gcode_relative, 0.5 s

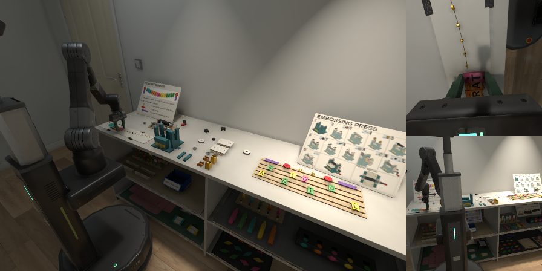R 415 222 26, 0 0 -100, -100 1 0, 45. Base. Camera -313 -930 654, 75 45 -49, 52 -85 1

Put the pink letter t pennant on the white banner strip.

G91 G1 X-1.0 Y-0.7 Z-14.1 A0.0 B0.0 C0.0 S35.1
